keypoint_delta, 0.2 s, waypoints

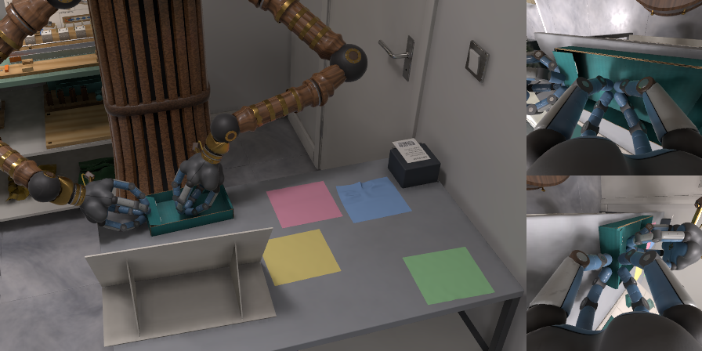R -356 1255 1408, 80 54 26, 58 -60 -55, 22, tips 0 -20 179, 22 2 179, 2 22 179, -20 0 179. L -236 1273 1446, -45 88 -15, 38 34 86, 10, tips 0 13 177, 16 0 179, 0 -16 179, -15 -2 178. Base. Camera 1296, 0 62 78, 100 1 0

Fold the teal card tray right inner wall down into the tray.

R502505499500498498496504503t500501500i496497499m497496499r499500501 L500519499512512530488490473t500534512i500500500m500500500r456500512 B500500500
